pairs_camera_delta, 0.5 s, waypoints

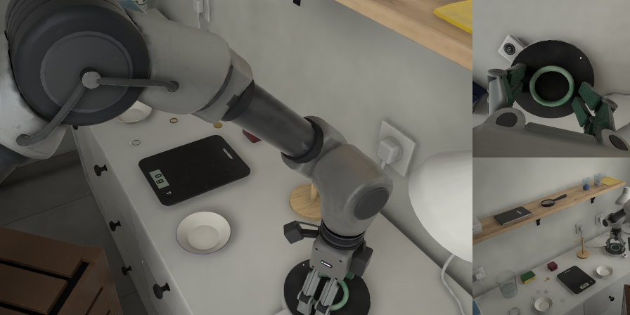R 154 224 755, -1 76 65, 57 -53 63, 94. Camera 1500, 0 -76 -65

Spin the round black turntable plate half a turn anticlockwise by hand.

position x=+0 y=+2 z=+3 rotation rx=+0.1 ry=-14.1 rz=-12.1
